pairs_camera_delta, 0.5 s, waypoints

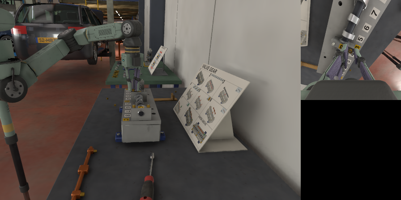R -79 -60 894, -2 94 33, -87 15 -48, 16. Base. Camera 418, 2 -94 -33

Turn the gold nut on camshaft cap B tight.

position x=+0 y=+0 z=+0 rotation rx=+0.0 ry=-0.1 rz=+0.0 grip=-16 | base forward=+0 left=+0 turn_left=+0.0
